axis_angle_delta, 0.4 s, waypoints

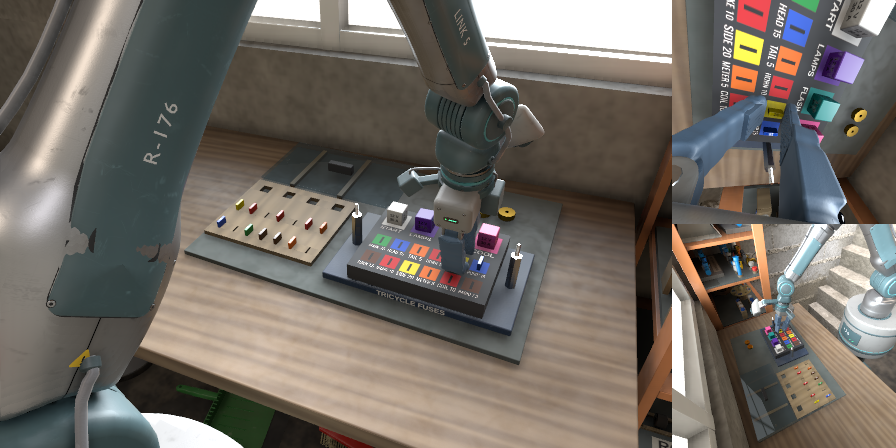R 569 -139 67, 22 0 -97, 97 -1 22, 23. Base. Camera -29 -254 559, 71 37 -60, 44 -90 -4

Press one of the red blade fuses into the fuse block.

position: -0.4 5.1 5.2; rotation: 0.61 0.73 -0.29 0.1
base: 0.0 0.0 0.0
